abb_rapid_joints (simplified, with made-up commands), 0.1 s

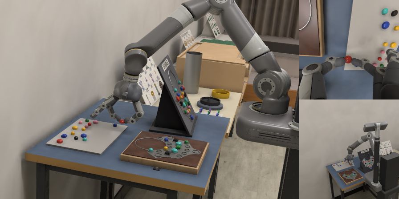R joints 18 36 39 105 -49 49 22, 622 121 897, 15 1 -99, 98 10 15, 15, tips 0 -22 158, 30 112 167, 0 16 160, -30 112 167. Torso joints 722. Camera 74 1777 1525, 24 -93 -29, -96 -28 8
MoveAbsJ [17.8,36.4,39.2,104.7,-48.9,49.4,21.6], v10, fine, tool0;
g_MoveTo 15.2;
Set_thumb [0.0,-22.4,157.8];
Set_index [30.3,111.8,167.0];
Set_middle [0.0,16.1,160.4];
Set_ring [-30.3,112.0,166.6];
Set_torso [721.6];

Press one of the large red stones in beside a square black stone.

MoveAbsJ [22.1,31.7,44.5,112.6,-47.5,47.4,18.1], v400, fine, tool0;
g_MoveTo 0.3;
Set_thumb [0.0,-21.1,157.1];
Set_index [30.3,111.0,167.6];
Set_middle [0.0,12.2,158.6];
Set_ring [-30.3,110.2,168.0];
